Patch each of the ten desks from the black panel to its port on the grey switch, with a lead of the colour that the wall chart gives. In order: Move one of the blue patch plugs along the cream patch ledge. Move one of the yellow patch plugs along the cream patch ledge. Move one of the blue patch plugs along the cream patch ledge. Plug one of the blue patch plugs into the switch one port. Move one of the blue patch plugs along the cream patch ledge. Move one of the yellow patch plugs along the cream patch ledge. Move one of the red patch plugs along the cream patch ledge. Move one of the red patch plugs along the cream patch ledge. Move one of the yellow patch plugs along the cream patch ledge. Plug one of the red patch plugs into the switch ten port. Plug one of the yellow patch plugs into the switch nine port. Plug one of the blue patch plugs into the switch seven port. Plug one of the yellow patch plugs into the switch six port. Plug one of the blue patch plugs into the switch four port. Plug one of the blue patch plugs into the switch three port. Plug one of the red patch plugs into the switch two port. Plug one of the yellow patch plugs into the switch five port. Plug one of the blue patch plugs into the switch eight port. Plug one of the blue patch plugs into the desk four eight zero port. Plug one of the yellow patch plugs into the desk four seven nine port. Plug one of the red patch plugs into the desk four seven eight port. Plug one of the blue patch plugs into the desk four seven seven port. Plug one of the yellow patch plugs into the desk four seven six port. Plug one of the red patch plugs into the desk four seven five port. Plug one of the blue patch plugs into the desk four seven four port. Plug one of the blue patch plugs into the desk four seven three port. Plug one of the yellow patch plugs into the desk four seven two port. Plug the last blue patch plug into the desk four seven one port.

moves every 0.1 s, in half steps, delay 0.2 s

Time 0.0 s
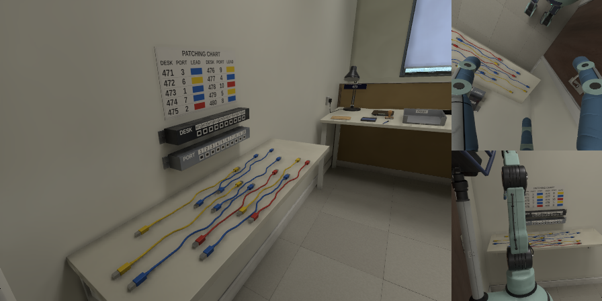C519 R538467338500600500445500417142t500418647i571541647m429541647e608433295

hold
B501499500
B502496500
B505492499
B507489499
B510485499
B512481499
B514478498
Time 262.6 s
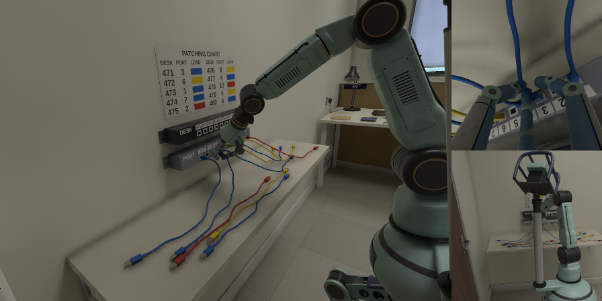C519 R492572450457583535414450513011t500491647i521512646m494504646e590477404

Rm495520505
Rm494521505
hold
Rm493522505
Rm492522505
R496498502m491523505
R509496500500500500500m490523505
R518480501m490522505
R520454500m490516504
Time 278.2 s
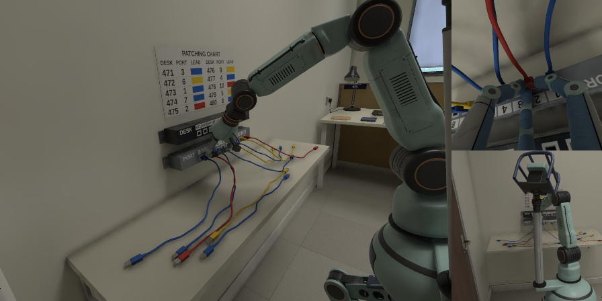C519 R485568447456582536411455492010t500490647i520510643m493503646e588478404

Rt500502500i501504504m499502501
Ri497502503
Ri494501502
Rt500501499i496500502
Ri499498502m500502499
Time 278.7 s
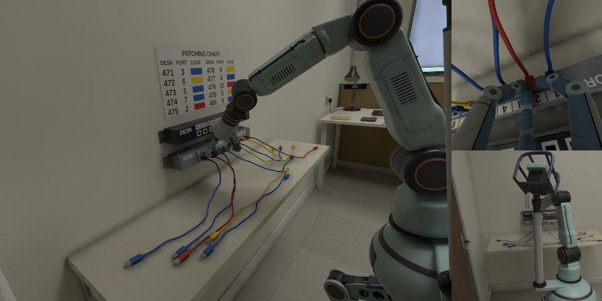C519 R485567447456582536411455492011t500491648i520512644m493503647e588478404

Rt500502498i502496501
Rt500504497i506495499m502503498
R505500498498500501500t500505497i508494497m503503499
R515500493496502502500t500505498i512495497m504503500
R521502488491506504500t500505499i511496497m501499501
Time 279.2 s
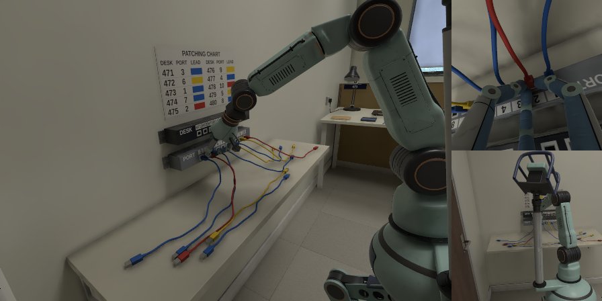C519 R485567447455582536411455492010t500491646i519511646m493505646e588478404

R520506486485508507500t500502501i503500499m499498501
R517512490482508508500t500499501i495504502m499497500
R515516493479506507500t500498501i492504503m499494499
R507514497477506508500t500498500i493503502m500495499
R501516497477506508500m500498500
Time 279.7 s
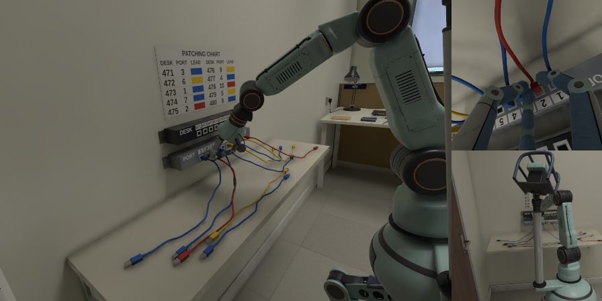C519 R489569444453583529413450503013t500494647i526509644m493506647e592476403

R497516497486508508500i497501501m501500500
R492514493497508508500
R494510492502508505500
R497508493502506504500
R497506497
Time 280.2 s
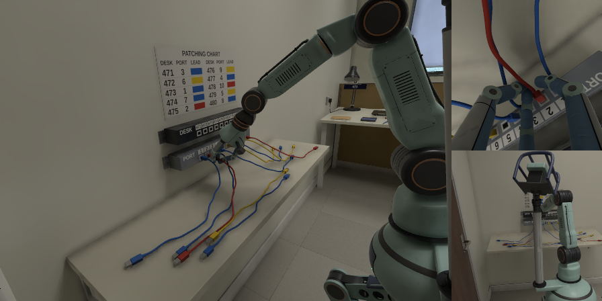C519 R489573442448583523418444516009t500492647i519511646m493505647e592477404

hold
hold
hold
hold
hold
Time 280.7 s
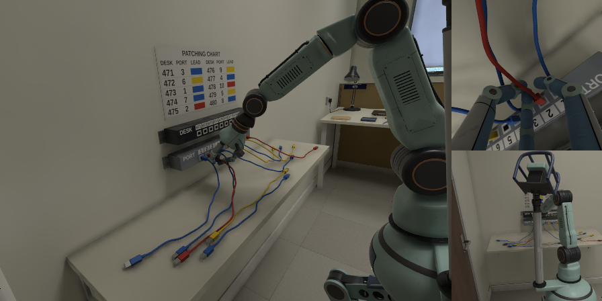C519 R489574442448582523419444517009t500492647i518511646m493505647e592477404

Ri493495501
Ri488492496
Ri487492495
Ri486491493
Ri490494495
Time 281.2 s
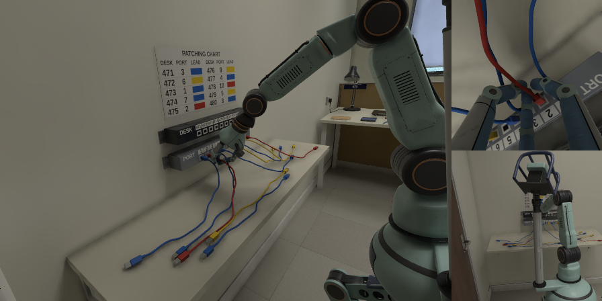C519 R489574442448582523419444517001t500492647i508505644m493505647e592477404

hold
hold
hold
hold
hold
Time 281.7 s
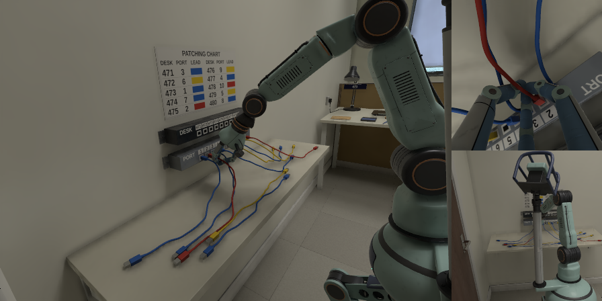C519 R489574442448582523419444517000t500491647i504502642m492504647e591477404

hold
R497494499
R497488499
R496486500m502501499
R496490500m503502498
R495494498m505504498
Rm506506498
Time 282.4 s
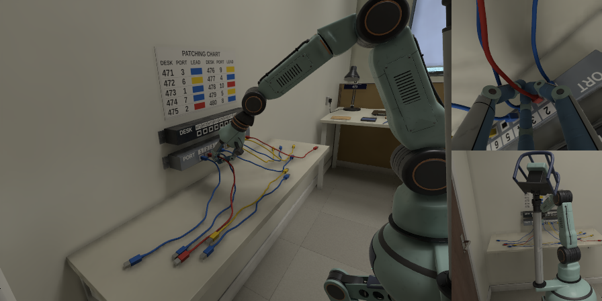C519 R488572442448582523419444517000t500490647i504502642m492502647e592476403

R496498500m507508499
R496498500500500500500m507509500
Rm507510500
Rm506512501
Rm505513501
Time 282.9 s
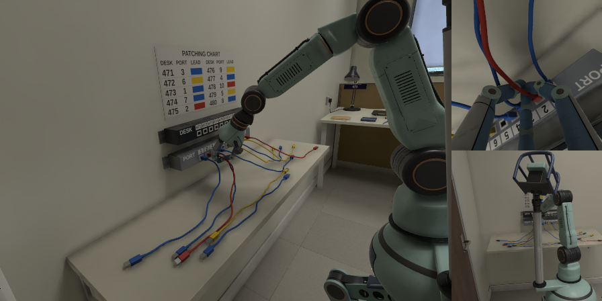C519 R488571441448582523419444517000t500490647i505502642m494503646e592476403

Rm504513501
R496496502m503514501
Rm502514501
R493496503m501515500
R489496505m500515500
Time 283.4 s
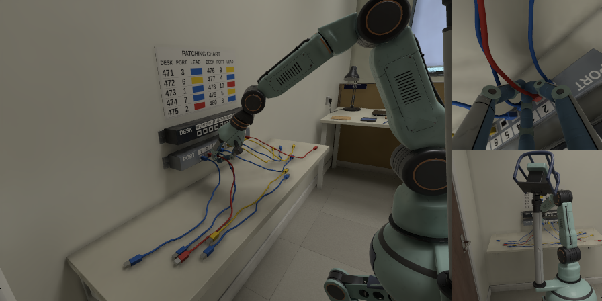C519 R488571441448582523419444518000t500490647i505502643m494504647e592476403

R489496505m499515501
R489498505m498516502
Rm497517504
R490500507m496518505
Rm497517505
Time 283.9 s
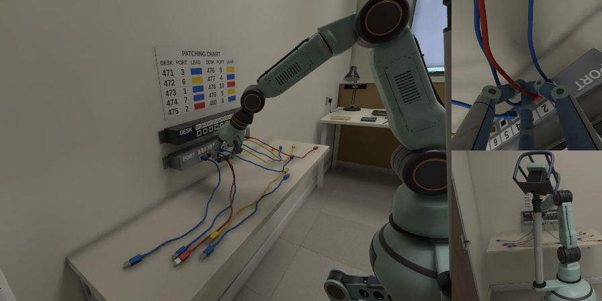C519 R488571442449583523419445517000t500490647i505501642m494503645e592477403

R488502508
R486502508m496518505
R484502509m494520505
R484502509m492521506
Rm490523506
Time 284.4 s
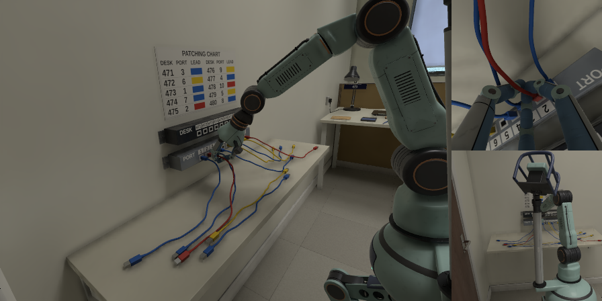C519 R488572442449582523419444517000t500490647i505501643m495503646e591477404

R486500508m489524506
R487500506
Rm491522504
hold
Rm492522504
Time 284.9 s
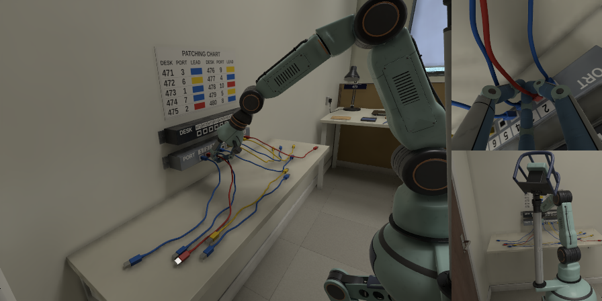C519 R487572443449582523419444518000t500490647i505501643m494503647e591477404

hold
R491500504m492522505
R500502500
R508504494499500503500m494521505
R514504492493498508500m495518504
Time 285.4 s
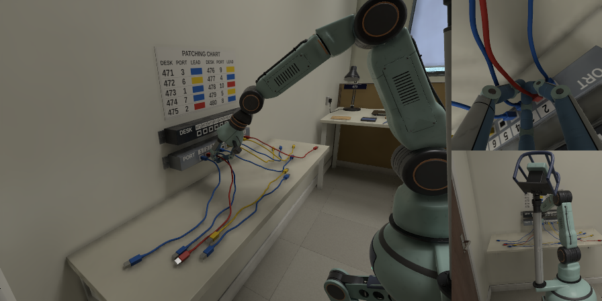C519 R487572443448582523419444517000t500490647i505501643m493504646e591477404

R513500494486496513500m497511503
R508496499486496513500m501500500
R505496498491498509500
hold
Rm502500500
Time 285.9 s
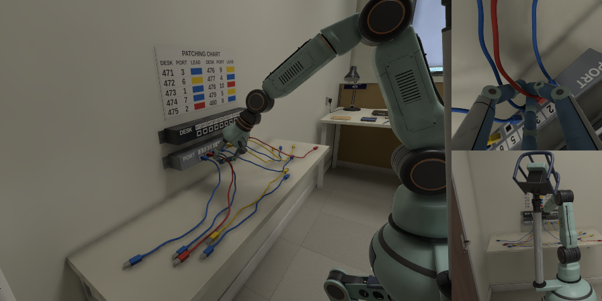C519 R490572441442580516423440521006t500491647i503502642m488515651e594476404

Rm502500500
hold
Ri510505505m502496498
Ri511506502m506490495
Ri510506501
Ri510506501
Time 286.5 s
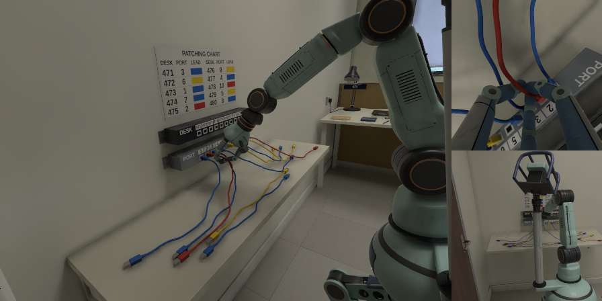C519 R490572441441579515424439522006t500492647i509506645m491509649e595475403

Ri512507502
R501500502i511506502
hold
hold
hold
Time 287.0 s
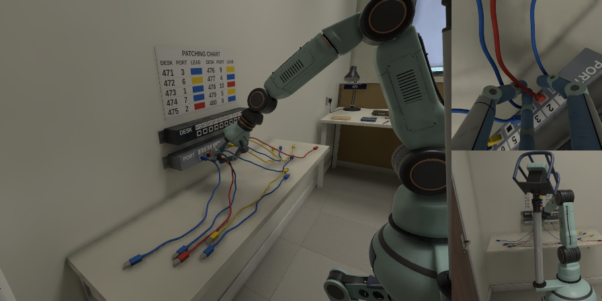C519 R491572441441579515424439522013t500492647i523514646m493505646e595475403

hold
hold
R506488504
R516474506
R524458504500504500500
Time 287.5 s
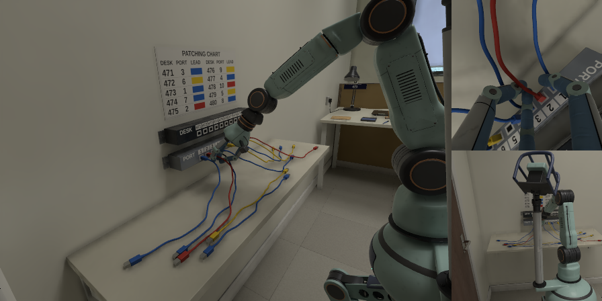C519 R491572441441579515424439522014t500492647i525514646m493505646e595475403

R529450502499510498500
R537470505500520496500
R547494512503530492500
R550506514503534492500
R553506515503536492500
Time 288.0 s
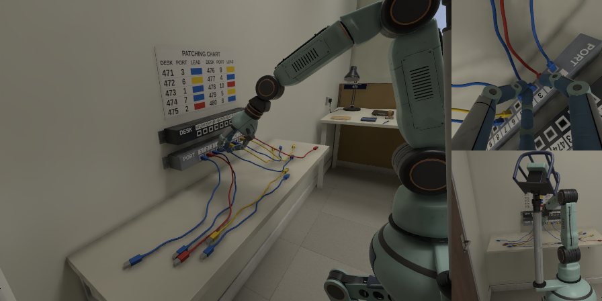C519 R499563443444580521425440530014t500492647i525515647m493505646e604472399

R553508515500536491500
R551510516500536491500
R550514514500538491500
R550514514500538491500
R549514515500536489500
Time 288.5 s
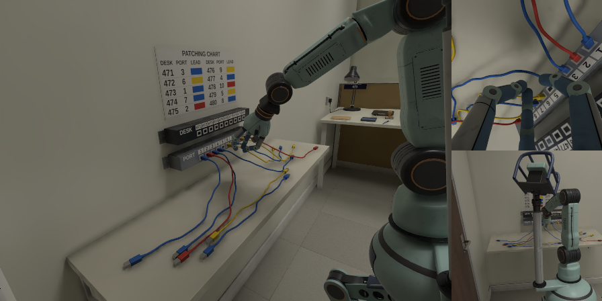C519 R514565448461584538435445552014t500492647i526515647m493505646e610471397

R549514515498536490500
R549514515499536492500
R549514515499536492500
R549516515496536491500
R549516515496536491500
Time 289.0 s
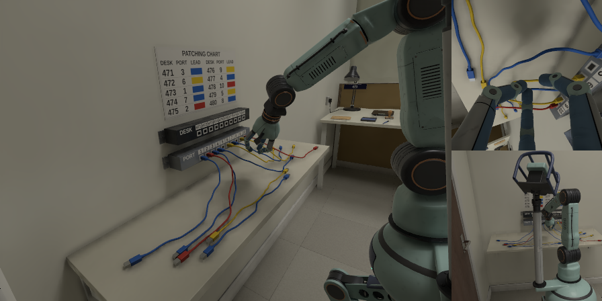C519 R528569452482586547452451573014t500492647i526515647m493505646e610471397

R547516516496536491500
R547516516494536492500
R547514516495536494500
R548514518495536494500
R548516518494536492500
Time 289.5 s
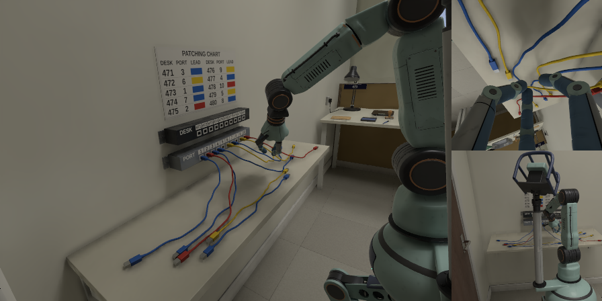C519 R542574457504589545476457587014t500492647i526515647m493505646e607471398

R546516519493534494500
R541522517494530496500
R534528513496524495500
R519532507498514496500
R505534502
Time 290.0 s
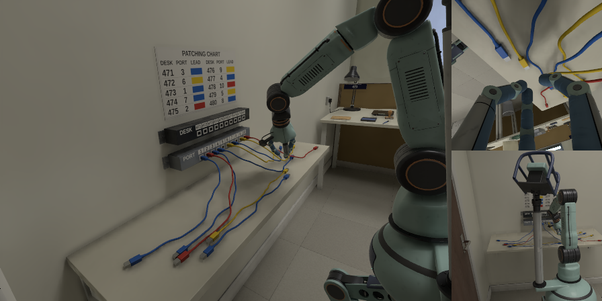C519 R555579461522591536503463593014t500492647i526515647m493505646e603473401

R500522500
hold
hold
hold
R501512502498500501500
R501526502
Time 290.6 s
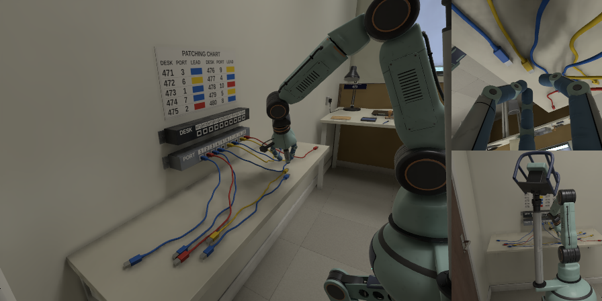C519 R556584462524591534506463593014t500492647i526515647m493505646e599474403

R500538500498502501500
R500542500496502502500
R495534504
R492522506
R492516506
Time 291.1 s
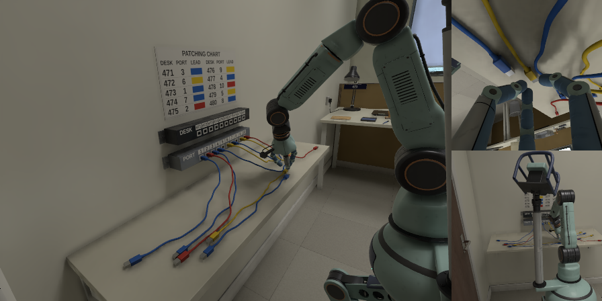C519 R556593462524592532507466594014t500492647i526515647m493505646e594477407

R494512505
R495508502
R498502501
hold
hold
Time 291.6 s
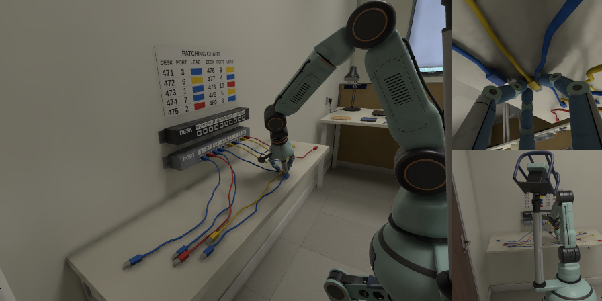C519 R555596463524592532507466594014t500492647i526515647m493505646e592478409

Ri491495500
Ri488493498
Ri483490493
Ri483490491
Ri484490491
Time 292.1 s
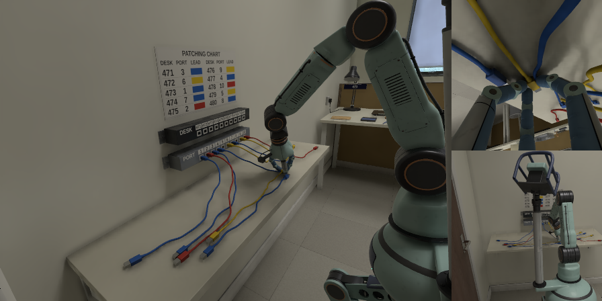C519 R555596463524592532507466594010t500492647i520512647m493505646e592478409

Rt500503499i484489491
Rt500505498i485488490
Rt500507497
Rt500509496
hold
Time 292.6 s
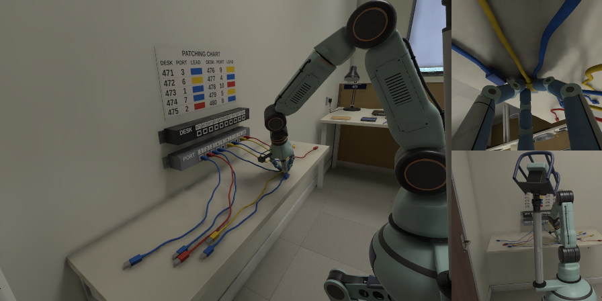C519 R555596463524592532507466594008t500490648i515510644m492502647e592478409

hold
hold
R500496500
R500490500
R501478502
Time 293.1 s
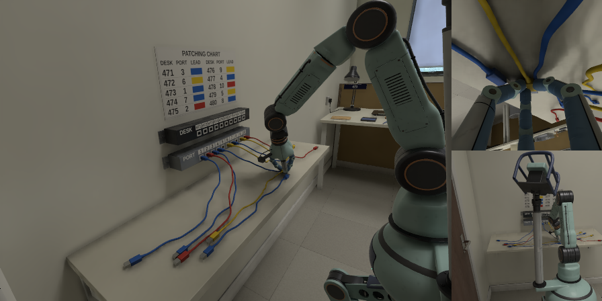C519 R555596463524592532507466594008t500490647i515510644m492502647e592478409

R503466501
R502456499499496498500
R500448500499488498500
R501450502498478496500
R502456504498470495500
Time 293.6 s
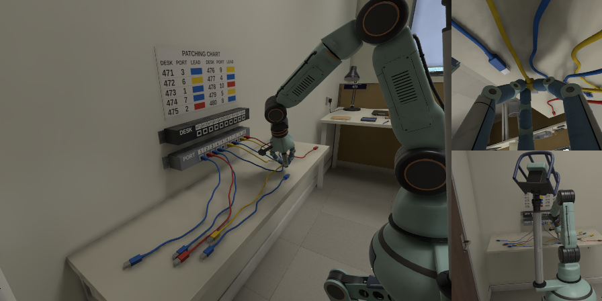C519 R555587463523592532505466594008t500490648i515510644m492502647e596476406

R496464502498466495500
R489468500498466495500
R481476497498466495500
R474480496498466496500
R468484497500464496500
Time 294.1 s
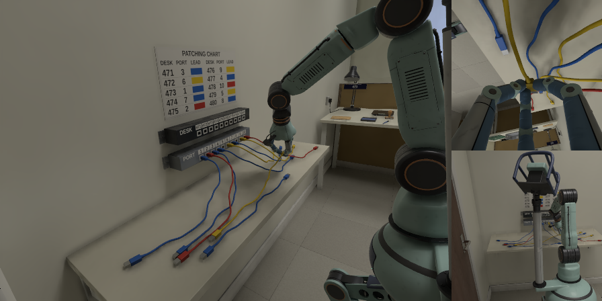C519 R553576464516592537473469591008t500490648i515510644m492502647e604472400

R466486498499464494500
R463486497499464494500
R465486496500466496500
R465486496500466496500
R465484496500464496500
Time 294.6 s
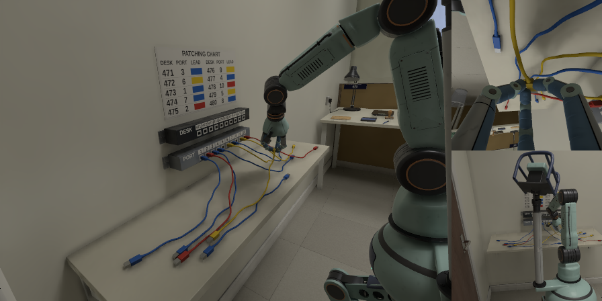C519 R544572463509591540445471578008t500490648i515510644m491502647e604472400

R465486496500464496500
R465486496503466497500
R463486497503464497500
R463486497502464495500
R463486497502466495500
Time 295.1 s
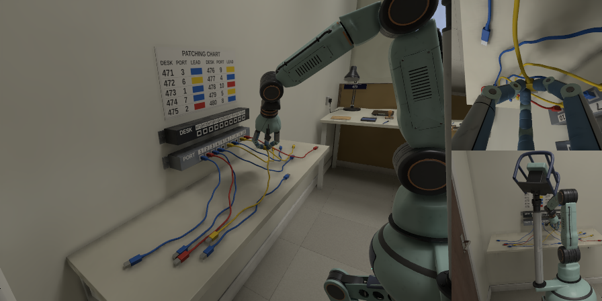C519 R534568462499590543421473555008t500490648i515510644m491502647e604472400

R463486497503466497500
R463486497503464497500
R463486497503464497500
R461488496503464497500
R463490495504466498500
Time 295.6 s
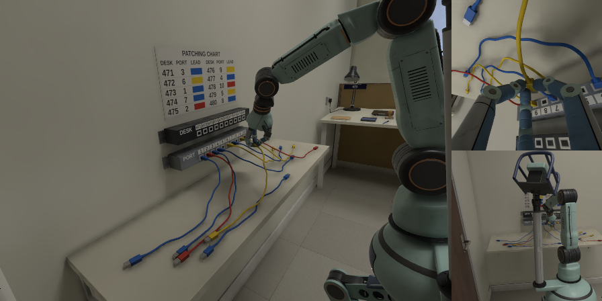C519 R524564461488590543406476525008t500490648i515510644m491502647e603473400

R461492496505464498500
R461494496505464498500
R462500499504470498500
R462504504504474498500
R463514510502482499500
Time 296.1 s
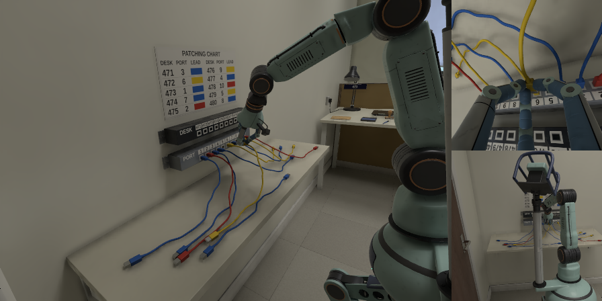C519 R513562460477588541403479492008t500490648i514511644m491502647e601473401

R465524516
R473524519501498502500
R482518513501498502500
R492508506
R499502503500500500500
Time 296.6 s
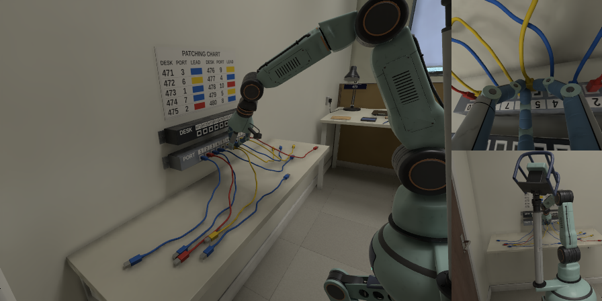C519 R504567463473588539404479481008t500490648i514511644m491502647e593476405

hold
R500500500
hold
R495500502
R491500504502500499500
R490502507
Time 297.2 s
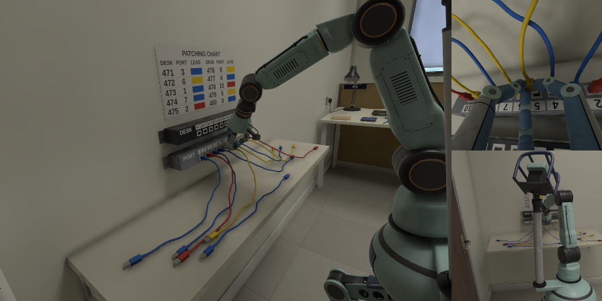C519 R503567464473588539404479481008t500490648i514511644m491502647e592477405

R488500508501500497500
R490500507
R491500504
R493500503
R493500503
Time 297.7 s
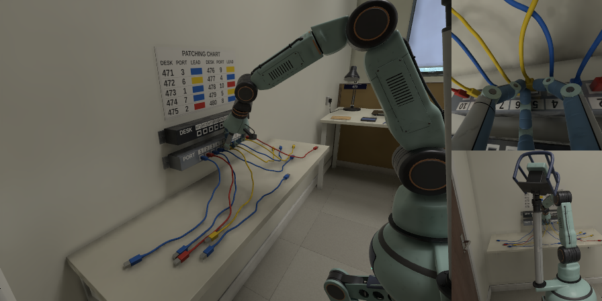C519 R500568465474588540404481481008t500490648i514510644m491502647e589478407

R494500505
R492500506
R491502504
R491502504
R491500504
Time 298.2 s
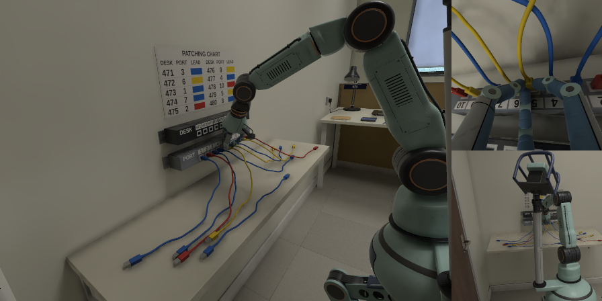C519 R499567466474588540404481481008t500490648i515509644m492502646e588479407

hold
R496502502t500505498
R502502499t500508496
Rt500511495
Rt500513493
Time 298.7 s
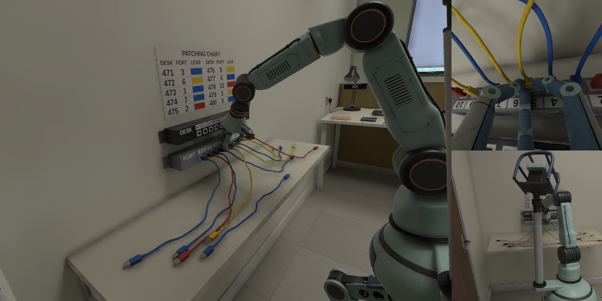C519 R499567466474588540404481481009t500489648i515508644m492501646e588479407

Rt500515491
Rt500516490
hold
hold
R497500499498500505500
